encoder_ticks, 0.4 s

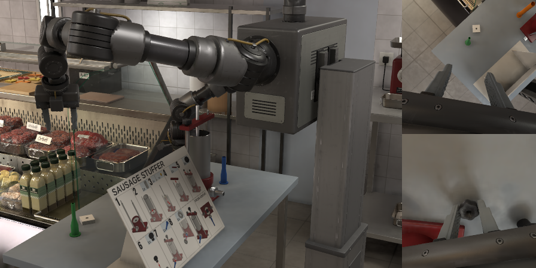R joints 68 10 -115 45 -55 4 -76, 586 -212 26, -1 0 -100, 44 -90 0, 32. L joints 121 61 -122 99 -62 18 -99, 549 415 411, 24 -28 -93, -76 -65 0, 60. Torso joints 933. Base. Camera -587 1459 842, 52 -80 -29, -84 -54 0
2820,2166,741,2557,1425,2088,1183,32,3426,2742,664,3175,1345,2257,923,60,933,0,0,2048

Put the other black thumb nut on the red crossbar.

2862,2203,766,2654,1386,2059,1219,0,3426,2742,665,3174,1345,2256,928,60,933,0,0,2048
